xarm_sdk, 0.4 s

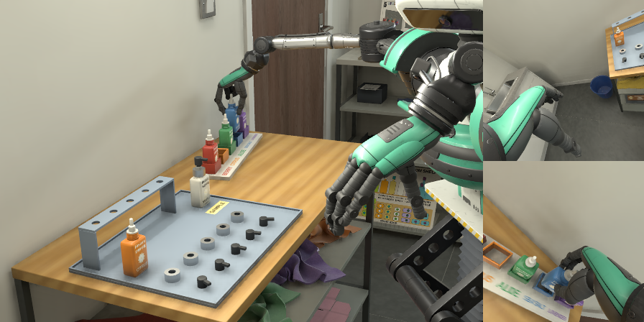R 409 -745 117, 0 0 -100, 91 -41 0, 26, tips 15 26 124, 24 67 125, 6 67 125, -10 43 56, -22 42 50. L 370 363 275, 0 0 -100, -100 0 0, 96, tips 15 12 123, 21 -106 124, 4 -106 125, -13 -107 122, -28 -104 102. Base. Camera 653 1094 636, -14 -93 -34, -99 16 -3
right.set_servo_cartesian([409.1, -745.0, 117.0, -180.0, 0.2, 65.8])
right.set_gripper_position(230)
right.move_thumb(14.7, 25.9, 124.2)
right.move_index(23.5, 67.1, 125.3)
right.move_middle(5.5, 66.6, 125.1)
right.move_ring(-9.8, 42.7, 55.5)
right.move_little(-21.8, 41.6, 50.5)
left.set_servo_cartesian([370.1, 363.3, 274.5, 180.0, 0.0, -90.0])
left.set_gripper_position(850)
left.move_thumb(15.0, 12.0, 123.1)
left.move_index(21.1, -105.7, 124.2)
left.move_middle(4.0, -106.2, 125.3)
left.move_ring(-12.6, -106.9, 121.5)
left.move_little(-28.1, -104.4, 102.2)
base.move(0.0, 0.0, 0.0)

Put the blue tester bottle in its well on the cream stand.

right.set_servo_cartesian([408.2, -743.7, 100.6, -180.0, 0.2, 67.8])
right.set_gripper_position(100)
right.move_thumb(18.1, 57.9, 112.2)
right.move_index(21.8, 51.0, 120.4)
right.move_middle(5.2, 51.3, 118.5)
right.move_ring(-10.0, 42.0, 56.0)
right.move_little(-21.5, 41.6, 50.5)
left.set_servo_cartesian([370.2, 363.5, 274.4, 180.0, 0.0, -90.0])
base.move(0.0, 0.1, 0.0)
